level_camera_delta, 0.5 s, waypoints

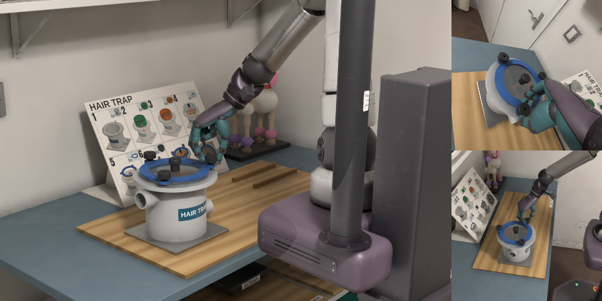R -36 488 1544, 1 100 0, -100 1 2, 22, tips 14 27 124, 23 64 125, 6 63 124, -10 42 56, -22 42 51. Base. Camera 685, 0 29 96, 100 0 0

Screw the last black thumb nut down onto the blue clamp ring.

R500500499500571500485t506514496i499494499m500497499r500501500l501500501 B500499500
